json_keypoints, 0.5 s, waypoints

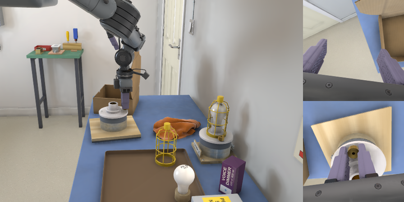R 341 73 117, 0 0 -100, 13 -99 0, 20. L 325 523 309, 43 9 -90, -48 -82 -31, 94. Base. Camera 336 -1039 549, 10 93 -35, 100 -10 3
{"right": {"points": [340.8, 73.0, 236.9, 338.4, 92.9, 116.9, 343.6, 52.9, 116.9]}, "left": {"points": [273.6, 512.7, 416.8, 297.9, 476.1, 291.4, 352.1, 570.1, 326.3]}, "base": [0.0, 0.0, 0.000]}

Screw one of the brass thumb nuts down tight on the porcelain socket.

{"right": {"points": [340.5, 71.9, 236.8, 352.6, 81.2, 116.8, 328.7, 62.0, 116.8]}, "left": {"points": [273.6, 512.5, 416.6, 297.9, 475.8, 291.2, 352.1, 569.9, 326.0]}, "base": [-0.1, 0.1, 0.000]}
